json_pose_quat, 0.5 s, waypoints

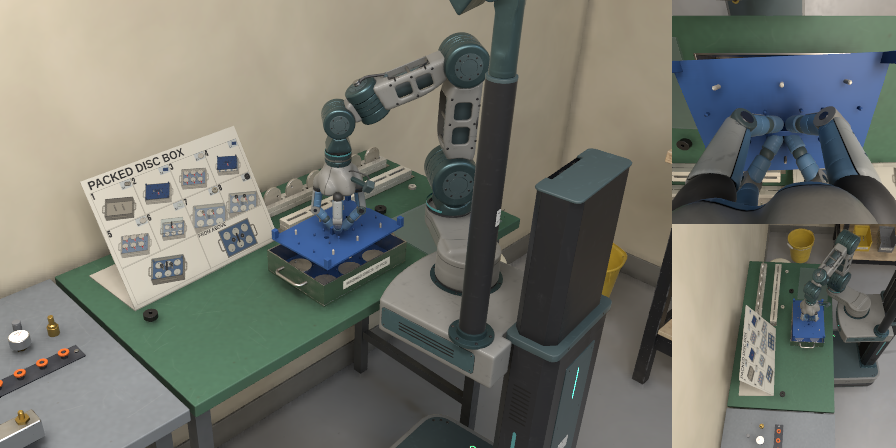R 362 81 120, 0 -1 -100, 76 64 -1, 9, tips 0 -14 156, 16 0 154, 0 14 156, -15 0 154. Base. Camera -650 1221 1022, 57 -64 -51, -74 -67 0
{"arm": {"position": [0.362, 0.081, 0.120], "rotation": [0.000, 0.422, 0.907, -0.004], "gripper": 0.009, "thumb": [0.000, -0.014, 0.156], "index": [0.016, 0.000, 0.154], "middle": [0.000, 0.014, 0.156], "ring": [-0.015, 0.000, 0.154]}, "base": [0.000, 0.000, 0.000]}

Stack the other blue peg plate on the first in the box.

{"arm": {"position": [0.363, 0.083, 0.114], "rotation": [-0.002, 0.440, 0.898, 0.009], "gripper": 0.000, "thumb": [0.000, 0.001, 0.147], "index": [-0.005, 0.000, 0.142], "middle": [-0.001, -0.011, 0.140], "ring": [0.006, -0.001, 0.141]}}
